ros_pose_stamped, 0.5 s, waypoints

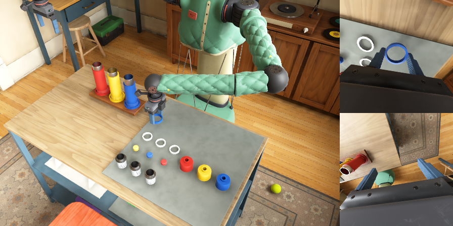R 781 -496 328, 0 0 -100, 0 -100 0, 110. L 760 171 56, 0 0 -100, -100 -9 0, 58. Base. Camera 1509 828 1080, -56 -43 -71, -60 80 -1
right_pose: {position: {x: 0.7808, y: -0.4960, z: 0.3277}, orientation: {x: 1.000, y: 0.000, z: 0.001, w: 0.000}}
right_gripper: {position: 0.1100}
left_pose: {position: {x: 0.7600, y: 0.1714, z: 0.0565}, orientation: {x: 0.738, y: -0.674, z: 0.000, w: 0.000}}
left_gripper: {position: 0.0578}
base: {forward: 0.0000, left: 0.0000, turn_left: 0.000}

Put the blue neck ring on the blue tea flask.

right_pose: {position: {x: 0.7806, y: -0.4966, z: 0.3276}, orientation: {x: 1.000, y: 0.000, z: 0.002, w: 0.001}}
left_pose: {position: {x: 0.7514, y: 0.1152, z: 0.1632}, orientation: {x: 0.738, y: -0.675, z: 0.000, w: 0.001}}
left_gripper: {position: 0.0479}
